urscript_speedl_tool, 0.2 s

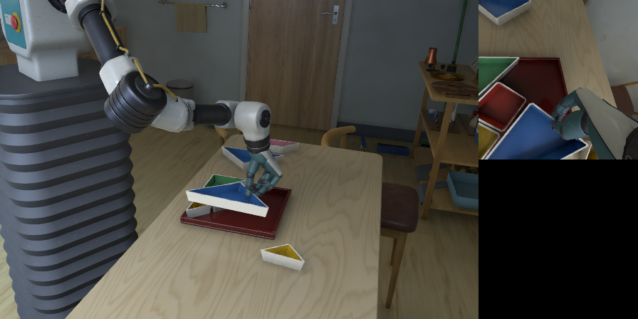R 55 576 1075, -35 92 -19, 80 40 44, 0, tips 16 39 125, 23 53 125, 9 52 125, -10 43 56, -22 42 51. Base. Camera 1413, 1 41 91, 100 -3 0

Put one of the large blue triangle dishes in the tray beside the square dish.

speedl(in_tool([-0.002, 0.010, 0.001, 0.00, 0.00, 0.00]), a=5)
rq_move(255)
set_thumb([0.000, 0.000, 0.000])
set_index([0.000, 0.000, 0.000])
set_middle([0.002, -0.005, -0.005])
set_ring([0.000, 0.000, 0.000])
set_little([0.000, 0.000, 0.000])
set_base([0.000, -0.001, 0.00])
